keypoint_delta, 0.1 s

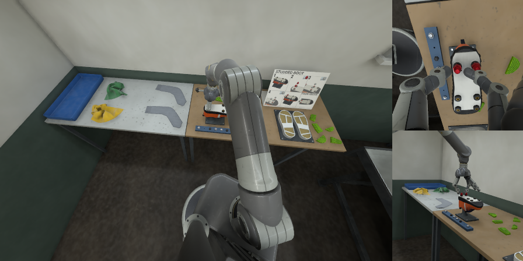R 97 746 633, 0 100 0, 24 0 97, 24, tips 0 -25 176, 30 127 155, 0 23 178, -30 126 155. Camera 935, 0 87 50, 100 0 0

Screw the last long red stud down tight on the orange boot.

R500500501518500502481501494t500500500m500500499r500500500
